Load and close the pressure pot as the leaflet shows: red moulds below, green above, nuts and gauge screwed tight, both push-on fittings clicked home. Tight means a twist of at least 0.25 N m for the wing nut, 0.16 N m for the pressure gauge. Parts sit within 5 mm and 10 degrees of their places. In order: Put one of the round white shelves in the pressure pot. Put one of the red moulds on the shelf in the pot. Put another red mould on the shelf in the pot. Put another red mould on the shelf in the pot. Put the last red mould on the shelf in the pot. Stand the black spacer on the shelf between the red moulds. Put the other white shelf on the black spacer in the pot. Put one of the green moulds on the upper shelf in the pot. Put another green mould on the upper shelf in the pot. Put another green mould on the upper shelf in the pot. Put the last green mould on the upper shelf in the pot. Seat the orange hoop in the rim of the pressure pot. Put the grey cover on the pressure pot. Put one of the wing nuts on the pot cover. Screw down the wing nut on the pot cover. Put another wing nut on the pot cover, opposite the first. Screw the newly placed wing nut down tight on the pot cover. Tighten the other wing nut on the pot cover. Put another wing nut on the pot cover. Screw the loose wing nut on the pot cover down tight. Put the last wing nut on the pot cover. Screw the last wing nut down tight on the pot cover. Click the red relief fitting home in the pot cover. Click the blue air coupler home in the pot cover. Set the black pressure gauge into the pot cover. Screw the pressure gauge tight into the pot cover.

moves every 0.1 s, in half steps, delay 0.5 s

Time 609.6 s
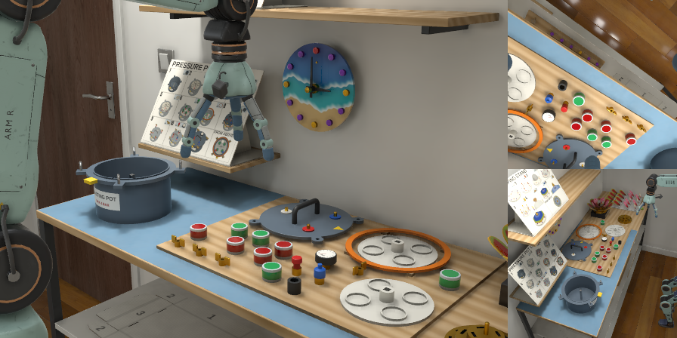C517 R487575514499600500422499562142t500418647i571541647m429541647e420505459

hold
R500492500
R501476502e500480500
R501460502502500499500e500458500
R502450503e499446498
R502456503e502450499
R500464500e503452501
R498482497498500501500e503460501
R499502498
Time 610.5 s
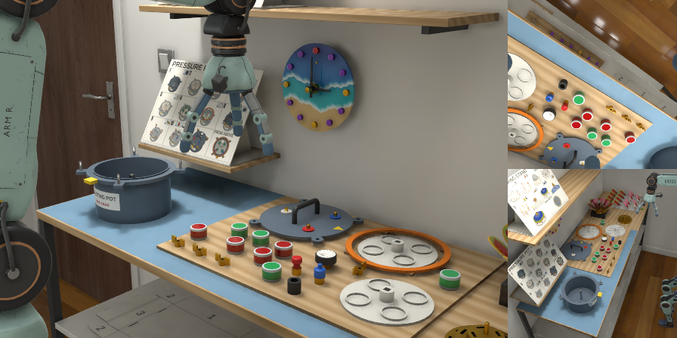C517 R487571514500600501422499562142t500418647i571541647m429541647e420504459

hold
hold
hold
hold
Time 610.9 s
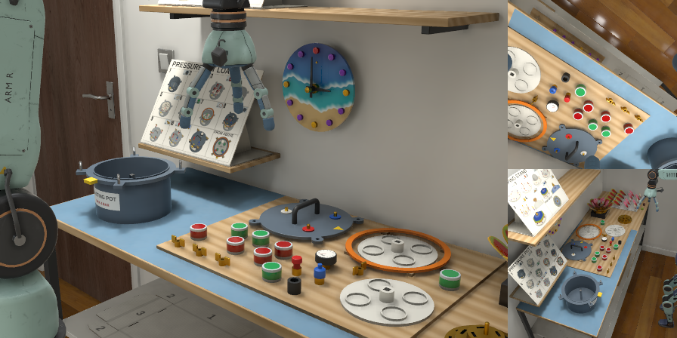C517 R487562515500600501422499562142t500418647i571541647m429541647e420493459

B501501500
B504504499
B509509498
B515515497
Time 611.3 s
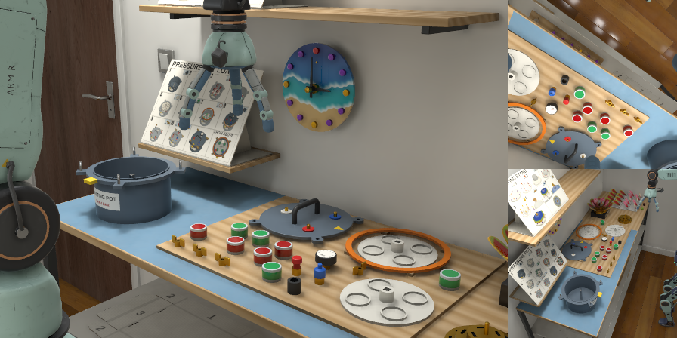C517 R487563514499600500422499562142t500418647i571541647m429541647e421490459

B520521496
B524525494
B527528493
B529531493
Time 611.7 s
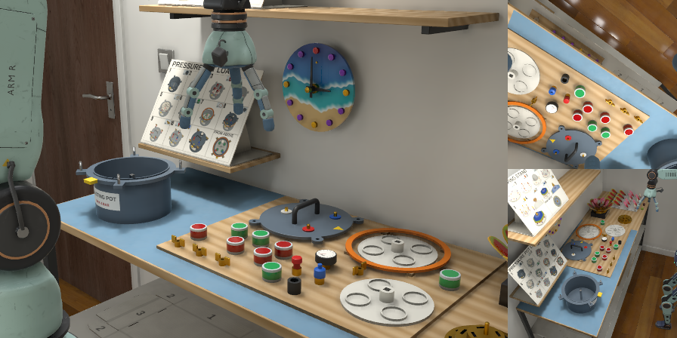C517 R487563515499600500422499562142t500418647i571541647m429541647e420491460

B532533493
B534535493
B534536492
B534536492
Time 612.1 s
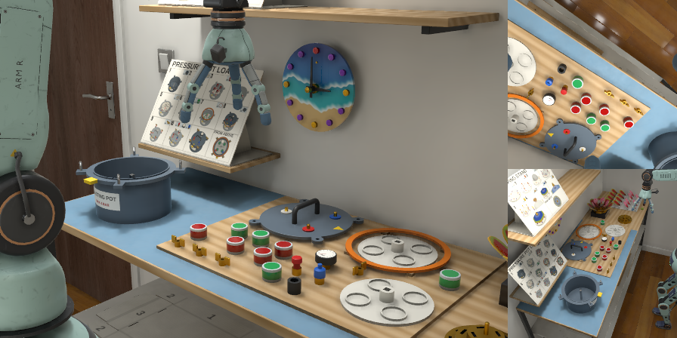C517 R486563528499600500423499563142t500418647i571541647m429541647e419490471

B534535492
B532534493
B530531493
B527528494
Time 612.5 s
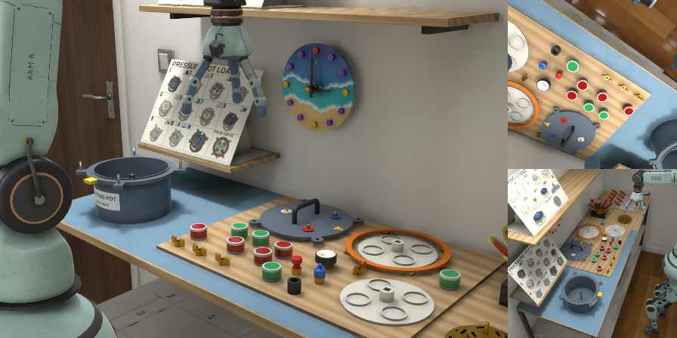C517 R485563546499600500424499565142t500418647i571541647m429541647e417491491

B524524495
B520521496
B515516496
B510511497
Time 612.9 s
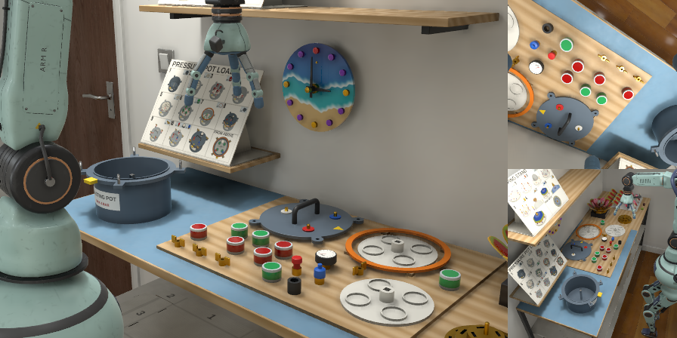C517 R485563566499600500426499567142t500418647i571541647m429541647e415491512

hold
hold
hold
hold
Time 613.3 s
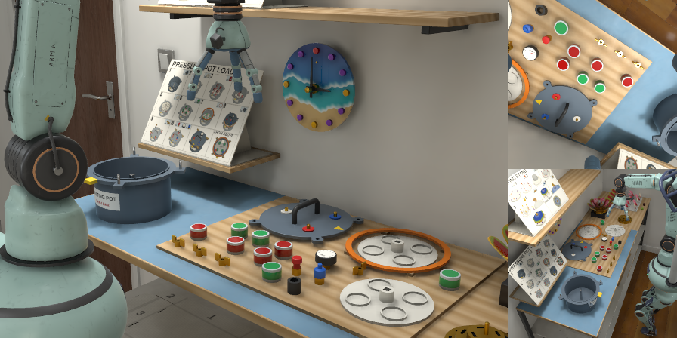C517 R485563579499600500427499568142t500418647i571541647m429541647e414491527

hold
R503500501t500501500i499500500m501500500
R516502491t500512500i490494500m510494500
R531508482
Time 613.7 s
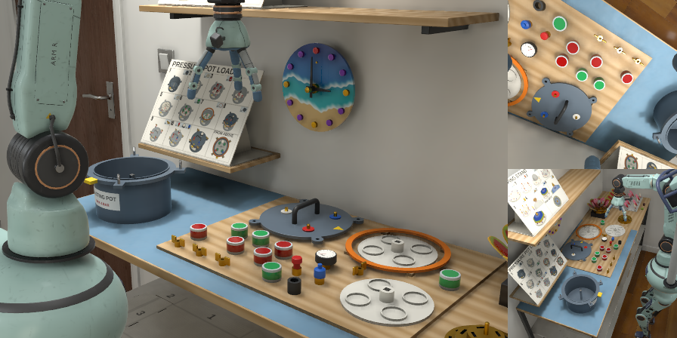C517 R485563580499600500427499568142t500418647i571541647m429541647e414491531

R554526474t500511499i491495499m509495499
R573544466t500507499i491495499m509495499
R581554461t500506500i490495500m510495500
R582556458t500505500i490494500m510494500
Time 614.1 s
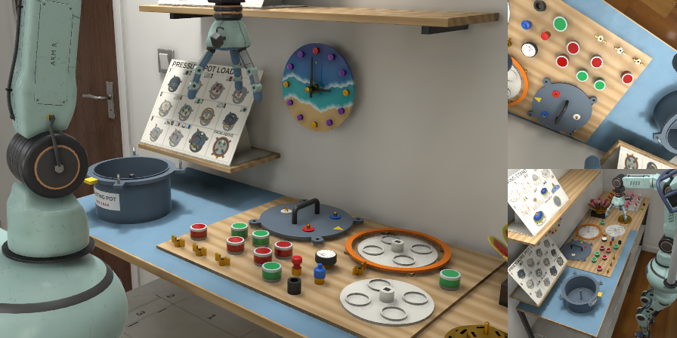C517 R485563580499600500427499568142t500419647i570541647m430541647e414491531

R579558460t500506500i489494500m511494500
R580560462t500507500i490494500m510494500
R578558463t500508500i490494500m510494500
R579558460t500508500i490494500m510494500
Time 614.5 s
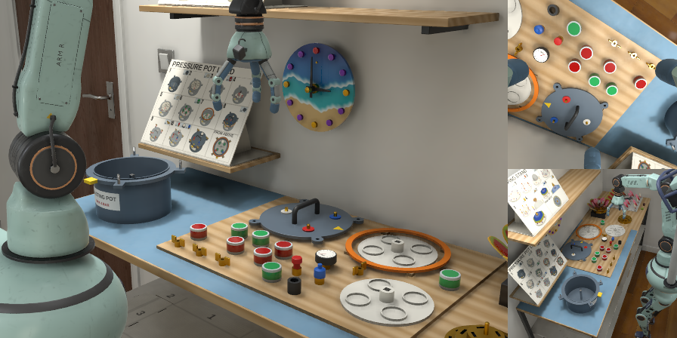C517 R498570574499600501427499568116t500433646i557533646m443533646e420492534

R580560459t500508500i490494500m510494500
R580560462t500509500i490494500m510494500
R580560462t500510500i490494500m510494500
R580560462t500512500i496497500m504497500
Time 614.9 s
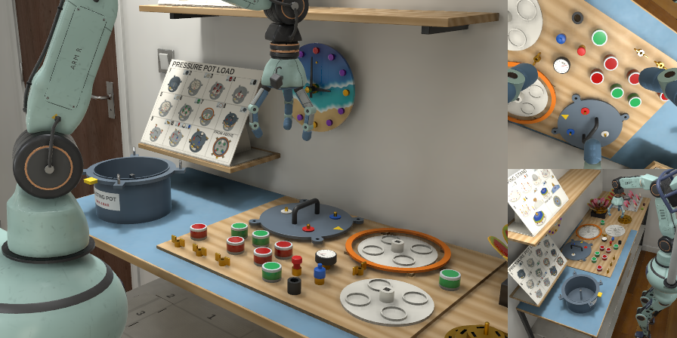C517 R515582565499600501427499568092t500441646i544526647m456526647e435496537

R577562461499502498500t500512500i496497500m504497500
R575566462t500512500i497498500m503499500
R571570467t500504499i492496498m508496498
R567576469t500516495i476487490m524487490
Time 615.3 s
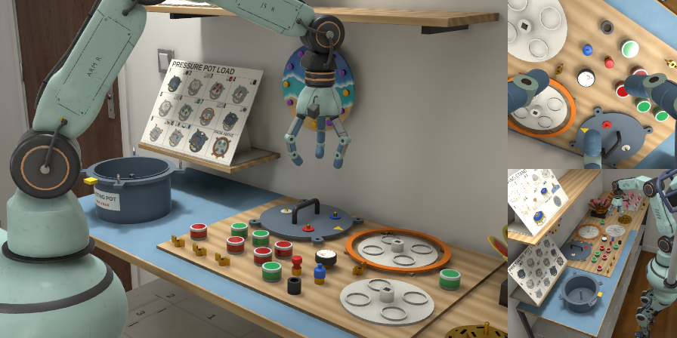C517 R532595557499600501427499568068t500451647i533519647m467519647e451504537

R558580472t500505499i494497498m506496498
R552590475t500516495i486492493m514491493
R544594480t500494503i513507505m487507505
R533596486t500494503
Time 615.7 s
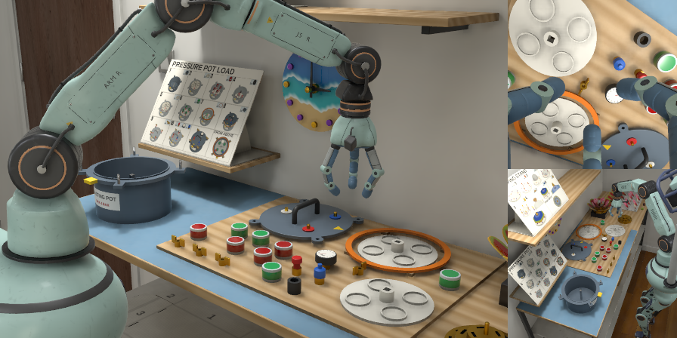C517 R549609548499600500427499569050t500466647i528516647m472516647e467515536

R522594490
R514586492
R507564496t500499500
R502540499
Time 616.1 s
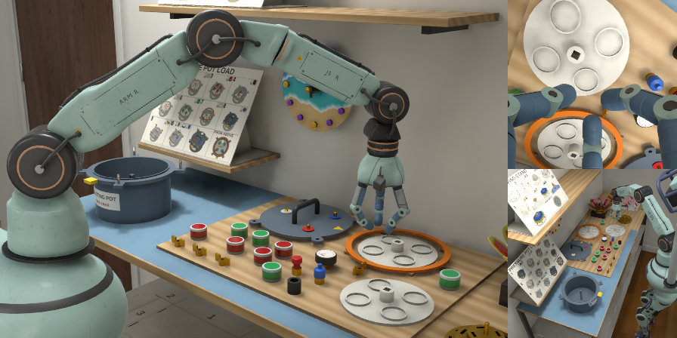C517 R561628542499600500428499569019t500478643i513508641m487507641e480530534

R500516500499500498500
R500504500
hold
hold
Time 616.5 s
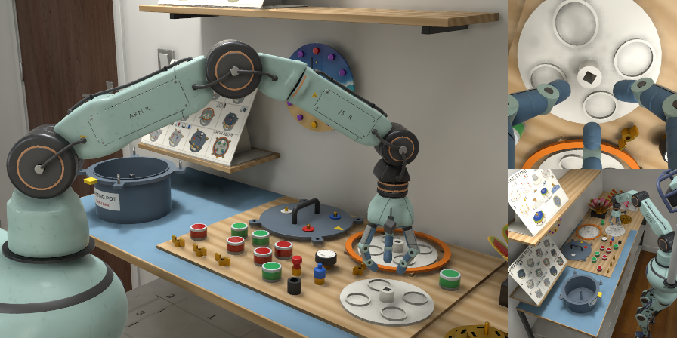C517 R566647540499600500428499569044t500470647i526515646m474515646e488544533

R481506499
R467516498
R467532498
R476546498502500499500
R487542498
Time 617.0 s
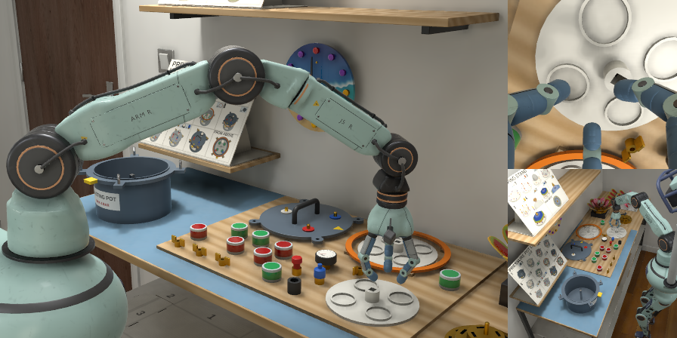C517 R566651540500600500428500569045t500469647i526515646m474515646e489547533

R496528500
R498514501
R500504500
hold
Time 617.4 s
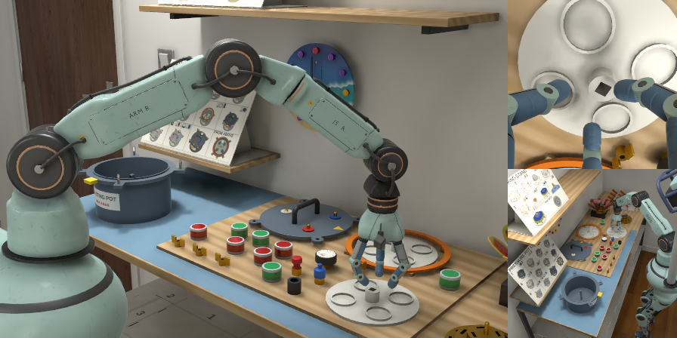C517 R561654539500600500428500569045t500469647i526515646m474515646e488544533

hold
Rt500505500i496498500m504498500
hold
R500502500t500505500i496498500m504498500
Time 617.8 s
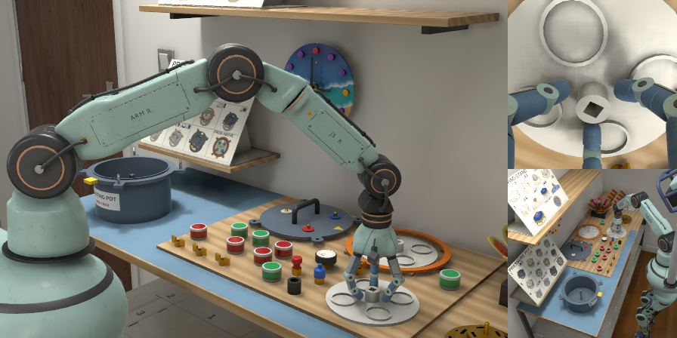C517 R559661539500600501428500569045t500469647i526515646m474515646e489546533

Rt500505500i496498500m504498500
Rt500505500i496498500m504498500
Rt500505500i496498500m504498500
Rt500505500i496498500m504498500
Rt500501500i501500500m504498500
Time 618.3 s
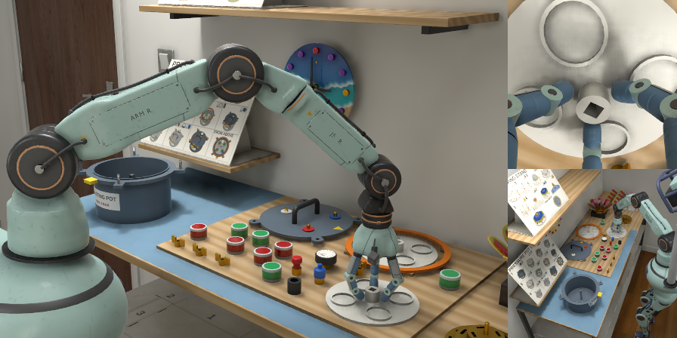C517 R559661539500600501428500569038t500473647i523513646m477513646e489546533

Ri501500500m504498500
R500500500t500507497i492495496m506496497
Rt500518491i477487487m519489488
Rt500524487i471483481m526485481
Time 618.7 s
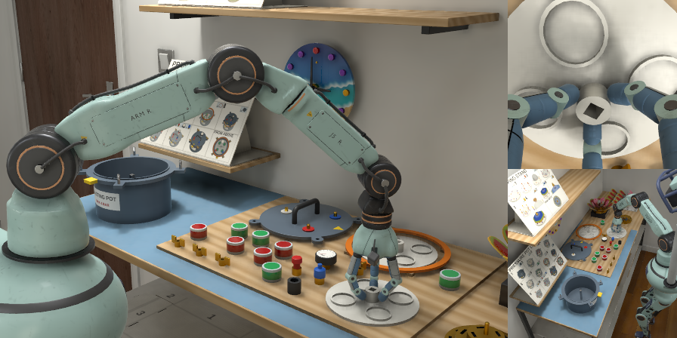C517 R559661539500600501428500569029t500479647i520512647m481511646e489546533

Ri472484483
Ri473484483m525486483
Rt500522489
hold
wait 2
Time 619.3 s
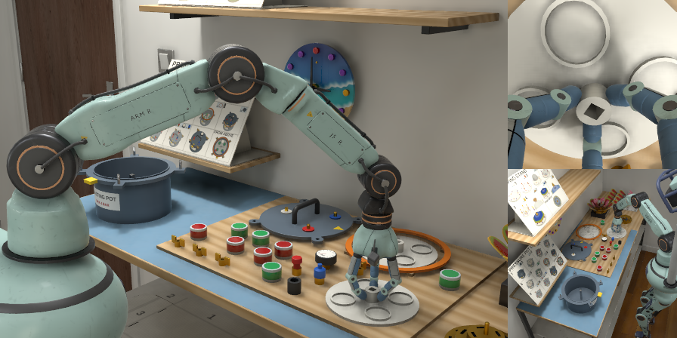C517 R559661539500600501428500569024t500481646i519511646m484509646e489546533

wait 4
R499478498
R497452502i474483483
R485426513
R468412529t500523487i472482481m527485481
R451416548t500526485i469480478m530483478
R437434563t500529483i466479474m533481475
R428454571t500530481i464478472m534480472
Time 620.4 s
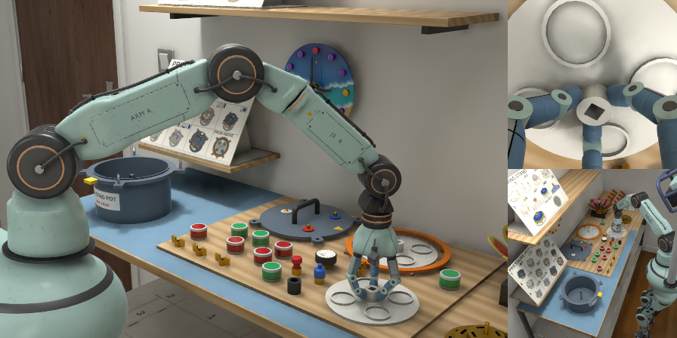C517 R559660539500600500428500569023t500482646i518511646m484509645e489545533

R424468573
R422476577
R422482577
R420486578
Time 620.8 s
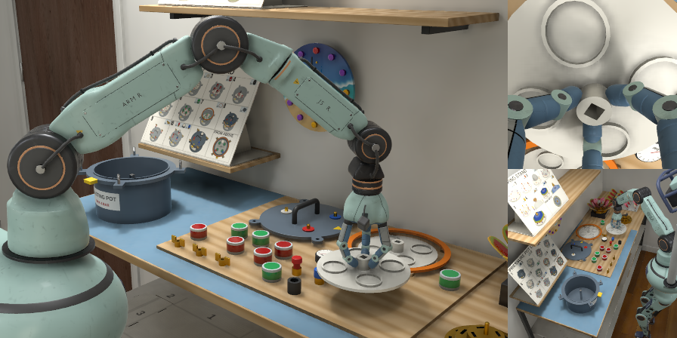C517 R553643545501600501428500569023t500482646i519511646m484509645e480531536

R422486577500498500500
R420486578
R420486578
R422486577
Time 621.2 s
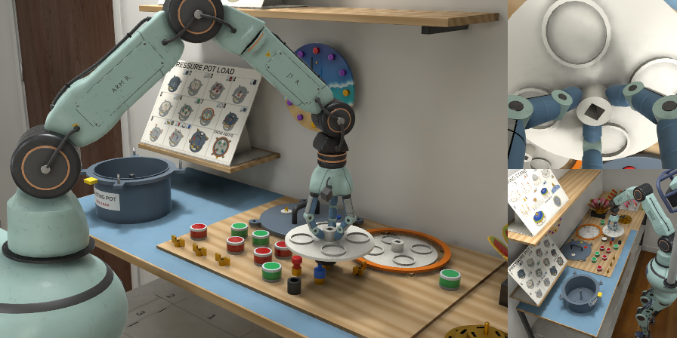C517 R536635561501600500428500569023t500482646i518511646m484509645e469519543

R422486577
R422486577
R420486578
R421486575
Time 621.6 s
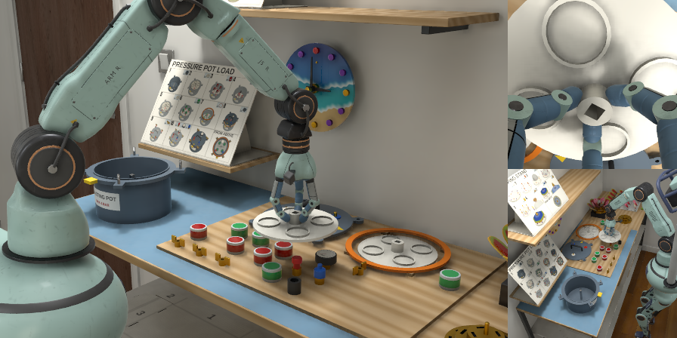C517 R519632578501600500427501568023t500482646i518511646m484509645e458512550

R423486576
R422486577
R420486578
R422486577t500529482i465477472
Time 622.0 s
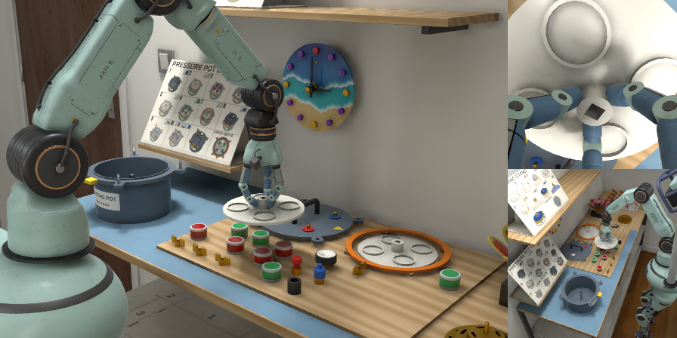C517 R502629595501600500427501568023t500482646i518511646m484509645e448508556

R421486579
R422488577501498502500
R422486577
R420486578
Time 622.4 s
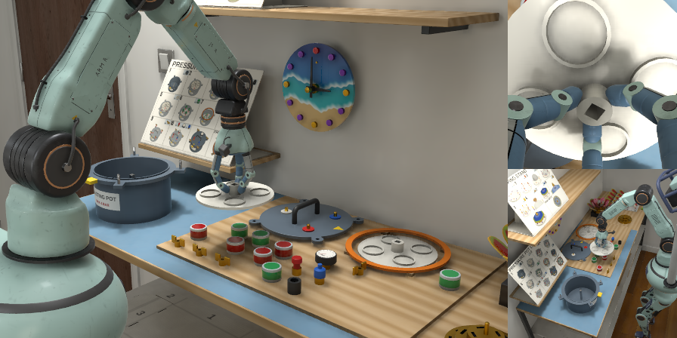C517 R484626612501600499427501568023t500482646i518511646m484509645e440507562

R420486578
R420486578
R422486577
R422488577
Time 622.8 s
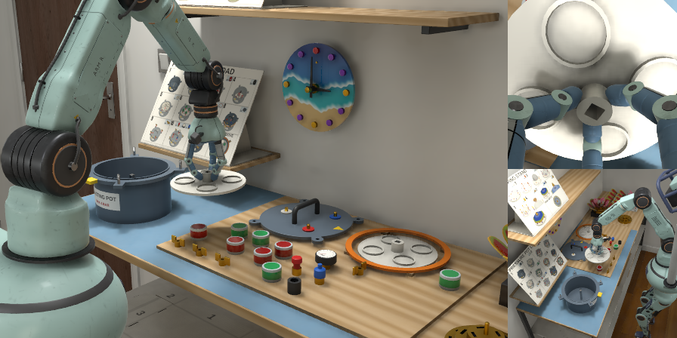C517 R467624628501600499427501568023t500482646i519511646m484509645e433507569

R420488578
R422488577
R423490576
R422498577
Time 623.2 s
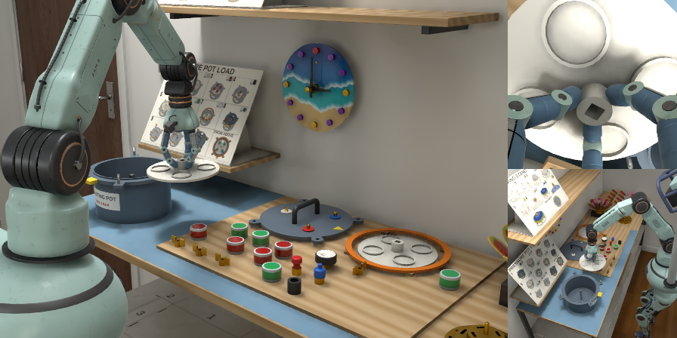C517 R449621645501600499427501568023t500482646i519511646m484509645e426510576

R422506574
R428522568
R440538557
R463540537
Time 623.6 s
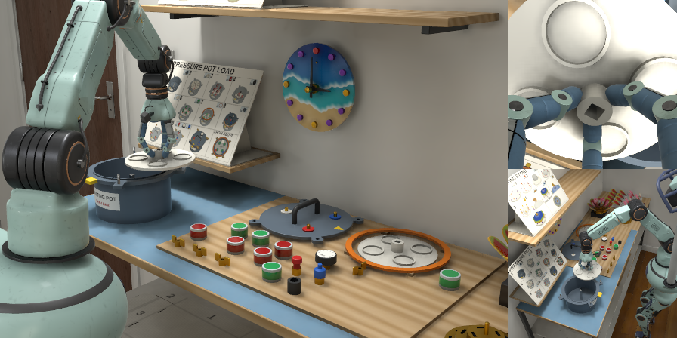C517 R432618662501600499426501568023t500482646i519511646m484509645e419516586

R487532514
R499516503
R500504500
hold
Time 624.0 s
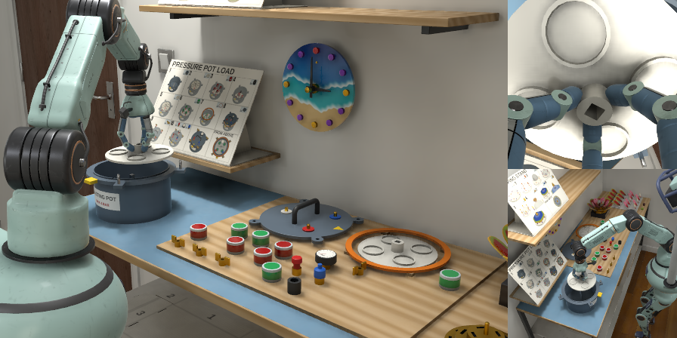C517 R416620678501600499426501568023t500482646i519511646m484509645e412527597

hold
R498516497498498501500
R497532495
R497538495498500501500
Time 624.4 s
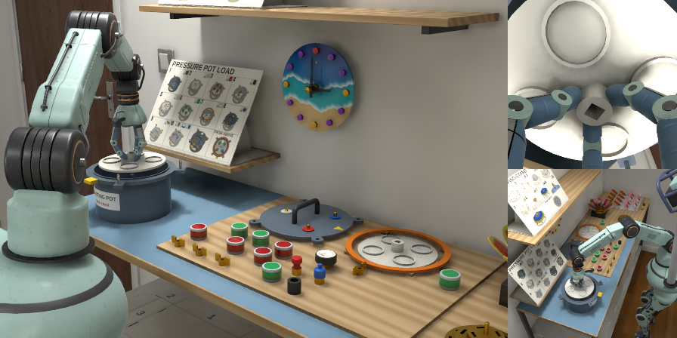C517 R411627683501600499426501568023t500482646i519511646m484509645e409534602

R497534495498500501500
R498526497
R499520498
R500518500
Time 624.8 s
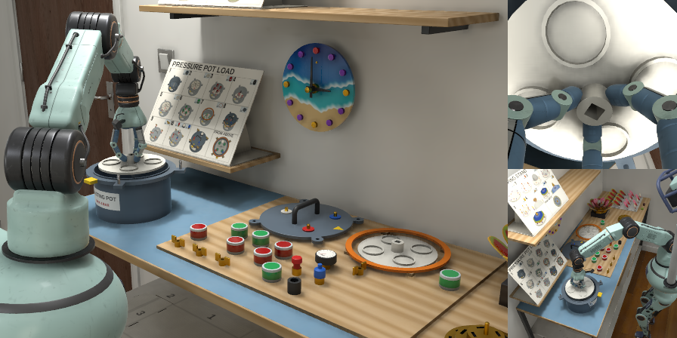C517 R410630683500600499426501567023t500482646i519511646m484509645e409535602

R500516500
R500508500
hold
hold
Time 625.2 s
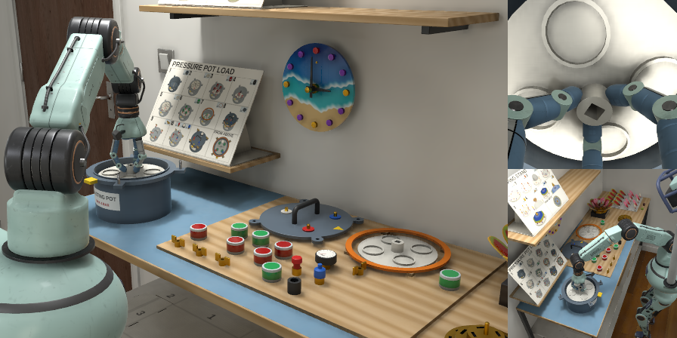C517 R410636682500600498426501567023t500482646i519511646m484509645e409538604

R500514500
R500532500
R500550500
R500560500
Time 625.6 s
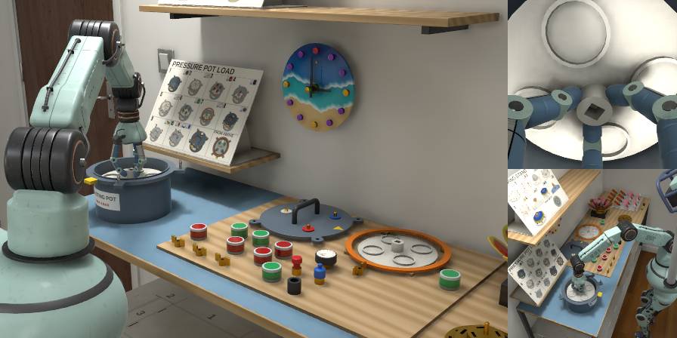C517 R410639682500600498426501567023t500482646i519511646m484509645e409539605

R500564500
R500560500
R499548498
R500532500
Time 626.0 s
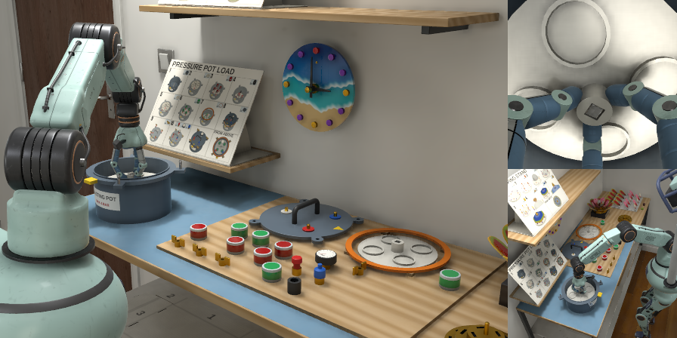C517 R410644682500600498426501567023t500482646i519511646m484509645e409541605

R500520500i465476472m534481473
R500514500
R500508500
hold
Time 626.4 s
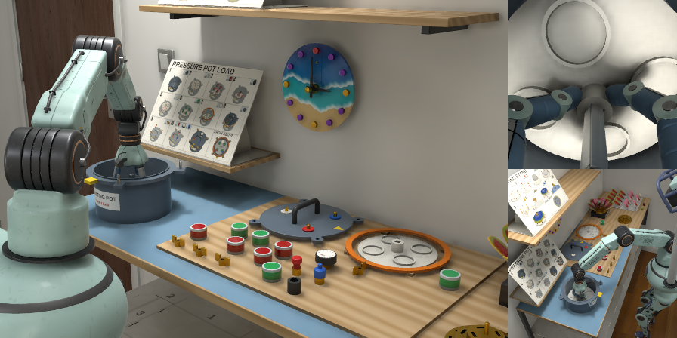C517 R410658682500600498426501567023t500482646i518511646m484509645e409548609

hold
Rt500516492i480487489m519489489
Rt500499500i499500500m501500500
Rt500498500i502501500m498501500
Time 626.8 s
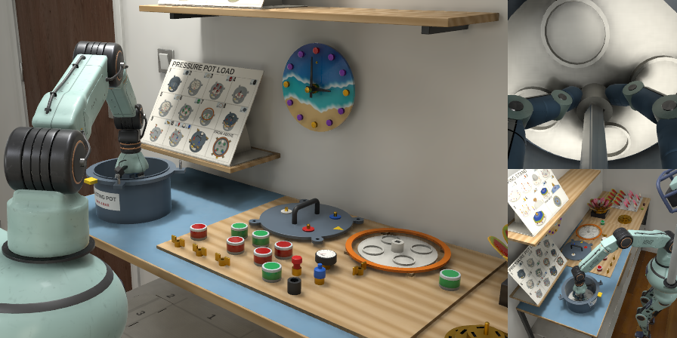C517 R410662682500600498426501567023t500482646i519510646m484509645e409552610

Rt500496500i503502500m497502500
Rt500490500i508504500m491505500
R500502500t500489500i509505500m490506500
Rt500492500i505503500m492504500
R500500500t500497500i501501500m497502500
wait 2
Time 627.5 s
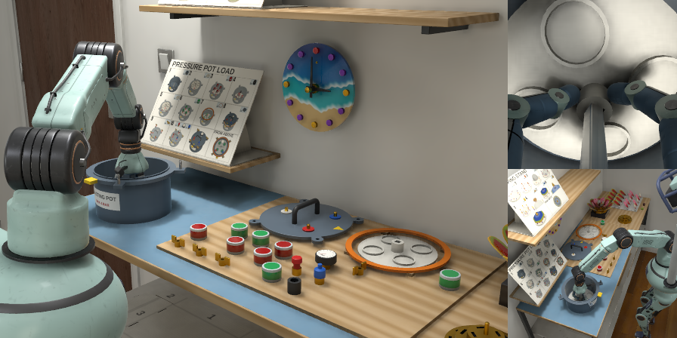C517 R410662682500600498426501567029t500479646i521512646m482511646e410552610

R500488500
R500468500m500500501
R500440500
R500414500
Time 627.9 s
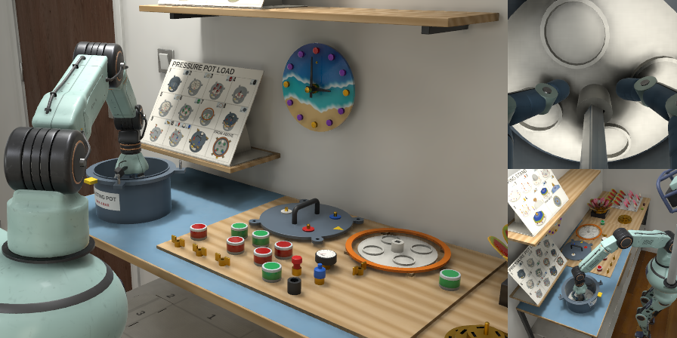C517 R410662682500600498426501567047t500469646i528516646m473516646e409552610

R502396496
R507392492499504498500
R519402477500510496500
R541422458499514494500
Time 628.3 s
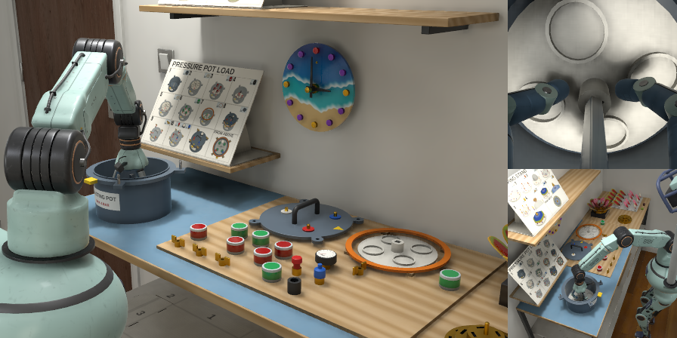C517 R410658682500600498426501567047t500468646i527516646m473516646e410550609

R560446440499518494500
R574468428501520493500
R576488423500520491500
R576500423500522491500
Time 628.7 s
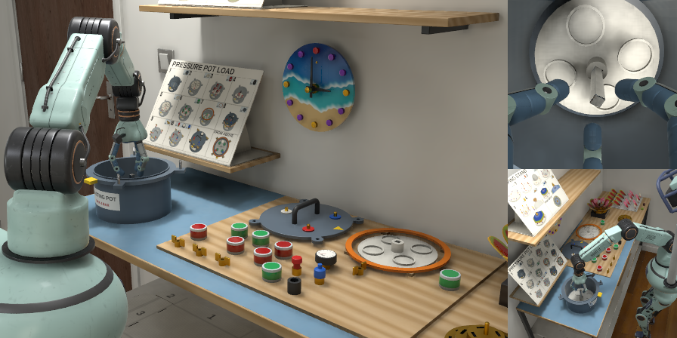C517 R411635681501600498427502569047t500468646i527516646m473516647e410538604

R575510425500522491500
R577514422501522490500
R576520423501522490500
R575528425501522490500
